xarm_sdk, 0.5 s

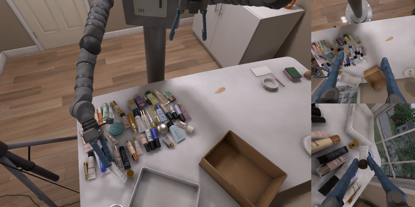R 839 -35 94, 61 56 -56, 62 11 78, 27. L 354 218 413, 0 0 -100, -16 99 0, 124. Camera 1012 218 818, -57 -13 -81, -20 98 -2
right.set_servo_cartesian([838.6, -34.7, 94.0, 125.7, -16.3, 121.3])
right.set_gripper_position(188)
left.set_servo_cartesian([354.1, 217.7, 412.8, -179.8, -0.1, -170.6])
left.set_gripper_position(850)

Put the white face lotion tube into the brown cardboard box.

right.set_servo_cartesian([837.3, -34.9, 115.5, 125.6, -16.5, 121.5])
right.set_gripper_position(0)
left.set_servo_cartesian([354.1, 217.7, 412.8, -179.9, -0.1, -170.6])
